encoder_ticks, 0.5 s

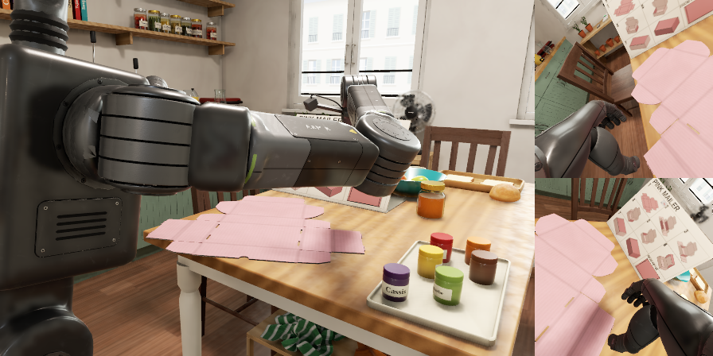R joints 90 25 -60 65 68 -82 5, 665 -152 142, -15 -8 -98, 87 47 -17, 65, tips 15 7 124, 21 87 126, 4 88 125, -12 87 122, -27 90 109. L joints 63 43 -35 119 45 -114 61, 496 246 134, -10 -5 -99, -94 -31 11, 66, tips 15 -7 124, 21 -87 126, 4 -88 125, -12 -87 122, -27 -90 109. Torso joints 180. Base. Camera -186 -553 353, 78 58 -22, 60 -80 1
3075,2331,1364,2783,2819,1114,2110,65,15,7,124,21,87,126,4,88,125,-12,87,122,-27,90,109,2768,2541,1648,3403,2561,753,2745,66,15,-7,124,21,-87,126,4,-88,125,-12,-87,122,-27,-90,109,180,0,0,2048

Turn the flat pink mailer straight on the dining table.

2995,2327,1343,2773,2785,1202,2103,60,15,9,124,21,84,125,4,84,125,-12,84,122,-27,87,109,2829,2587,1397,3420,2592,831,3011,59,15,-10,125,21,-84,125,4,-85,125,-12,-85,122,-27,-87,109,180,0,0,2048
